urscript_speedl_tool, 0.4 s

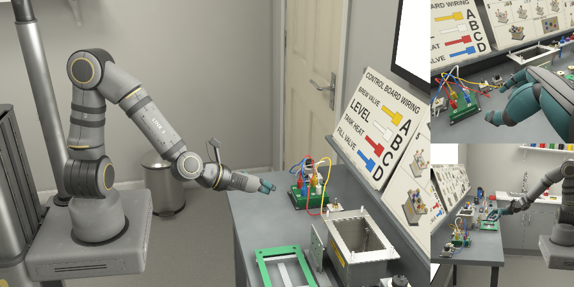R 87 599 951, 51 58 64, 78 0 -62, 26, tips 13 13 104, 13 66 105, 5 37 62. Base. Camera 718, -3 45 89, 100 6 0

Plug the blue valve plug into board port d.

halt
